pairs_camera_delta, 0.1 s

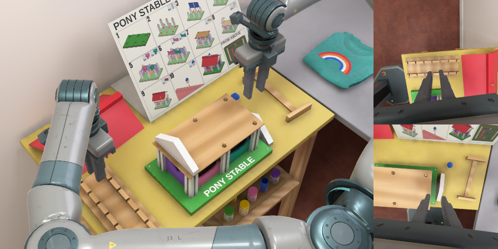R 180 -93 1358, 0 63 78, 80 -46 38, 33. L -212 111 1193, 0 63 78, -71 -55 45, 20. Base. Camera 1908, 0 -63 -78

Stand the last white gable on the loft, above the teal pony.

R: position x=+19 y=+27 z=+58 rotation rx=-0.1 ry=+0.7 rz=+0.0 | L: position x=+0 y=+0 z=+0 rotation rx=-0.1 ry=+0.0 rz=+0.0 | base forward=+0 left=+0 turn_left=+0.0
